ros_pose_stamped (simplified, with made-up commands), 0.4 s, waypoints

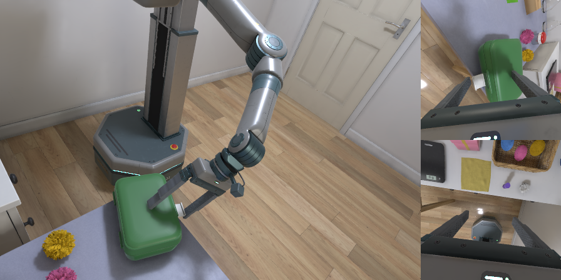R 684 27 400, 0 0 -100, 0 -100 0, 128. L 447 780 45, 59 -23 -78, 72 -29 63, 121. Camera 747 1062 666, -61 -45 -65, -72 66 22
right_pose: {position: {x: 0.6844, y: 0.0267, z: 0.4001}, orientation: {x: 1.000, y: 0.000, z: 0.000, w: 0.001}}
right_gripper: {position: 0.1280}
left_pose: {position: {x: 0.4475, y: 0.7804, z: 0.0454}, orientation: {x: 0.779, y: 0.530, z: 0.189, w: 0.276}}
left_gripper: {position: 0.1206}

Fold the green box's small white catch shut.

right_pose: {position: {x: 0.6851, y: 0.0275, z: 0.3994}, orientation: {x: 1.000, y: 0.000, z: -0.001, w: 0.001}}
left_pose: {position: {x: 0.4431, y: 0.7782, z: 0.0392}, orientation: {x: 0.798, y: 0.549, z: 0.135, w: 0.211}}
left_gripper: {position: 0.1041}
